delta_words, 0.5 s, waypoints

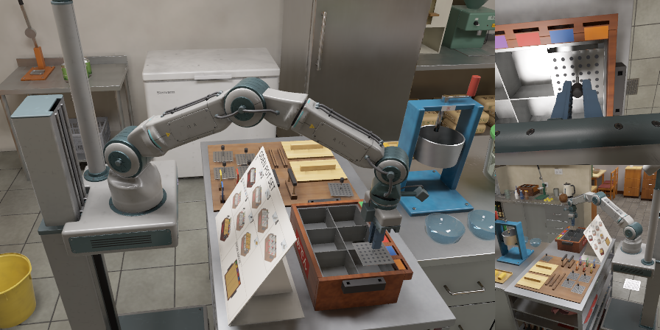R 330 694 771, 1 100 0, 13 -1 -99, 13. Base. Camera 859, 1 52 85, 100 -1 0

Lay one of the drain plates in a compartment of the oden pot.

R left 1 down 44 tipaway 0 close 13 B500500500
